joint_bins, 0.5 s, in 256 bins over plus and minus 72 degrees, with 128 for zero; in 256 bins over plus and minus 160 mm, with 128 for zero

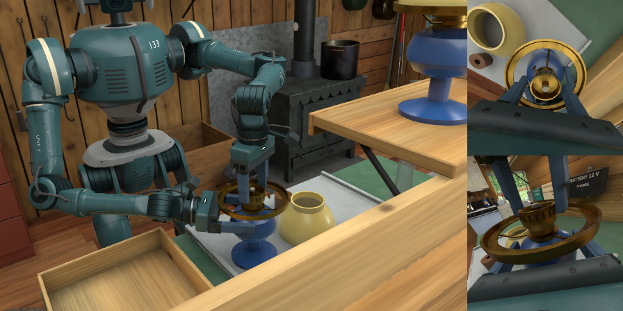R joints 27 16 -47 84 -101 11 -50, 558 60 129, 63 77 -9, 78 -63 1, 104. L joints 85 14 -83 64 -96 92 72, 563 66 194, 0 -1 -100, 37 -93 1, 68. Torso joints 440. Base. Camera 1185 -395 642, -76 50 -42, 57 82 -4

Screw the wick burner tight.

128 128 128 128 128 128 128 219 126 128 131 129 125 129 231 158 128 128 128 128
